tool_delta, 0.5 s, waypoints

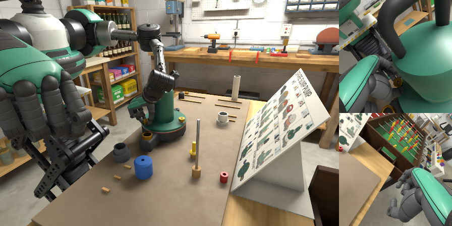R -146 130 202, 0 100 1, 94 0 -34, 14, tips 18 26 107, 17 68 108, 7 43 74, -10 41 66, -22 39 60. L -102 341 655, 3 98 18, 83 8 -56, 19, tips 14 -27 125, 24 -61 126, 6 -61 126, -10 -40 66, -21 -39 59. Base. Camera 1254, -1 43 90, 100 3 0

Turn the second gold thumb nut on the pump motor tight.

R500499500500500500501t500500500i500500500m500500499r500500500l500500500 L501499500495502536481t505468488i496515494m499513493r500500496l501500497 B500500500
